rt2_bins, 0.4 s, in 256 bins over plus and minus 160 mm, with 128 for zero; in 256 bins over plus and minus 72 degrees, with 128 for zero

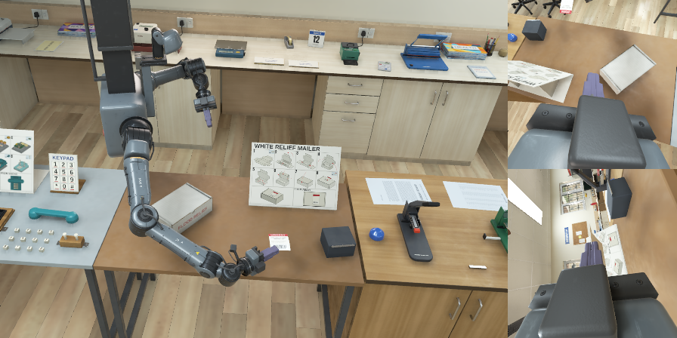R 503 -664 163, 92 40 0, 0 0 -100, 0. L 356 -52 374, 5 -78 -62, -97 11 -22, 0. Base. Camera 90 -1813 1442, 21 78 -59, 97 -23 4

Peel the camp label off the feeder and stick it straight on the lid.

0 128 128 128 128 128 128 255 128 128 128 128 128 128 255 128 128 106
